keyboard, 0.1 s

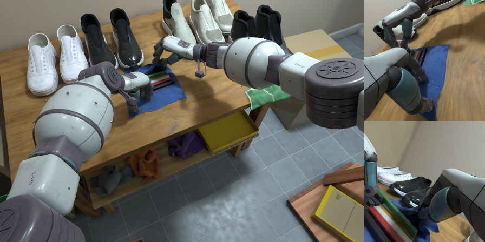R -88 678 746, -62 76 19, -65 -64 41, 0, tips 21 47 155, 30 62 155, 6 60 155. L -137 713 563, 2 100 2, -47 3 -88, 47, tips 22 -24 153, 30 -91 155, 6 -91 155. Base. Camera 1495, 1 83 56, 100 -1 0

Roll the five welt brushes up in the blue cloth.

L> w1 q1 z7
